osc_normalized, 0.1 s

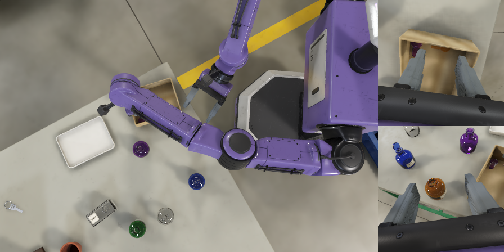R 461 132 139, 41 71 -57, 87 -50 0, 72. L 664 115 65, 0 0 -100, 38 -93 0, 48. Camera 470 323 1265, 1 -12 -99, -100 -8 -1

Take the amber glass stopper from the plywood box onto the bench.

[0.000, 0.000, 0.000, 0.000, 0.000, 0.000, -0.52, 0.001, -0.001, -0.066, 0.000, 0.000, 0.000, -0.02]
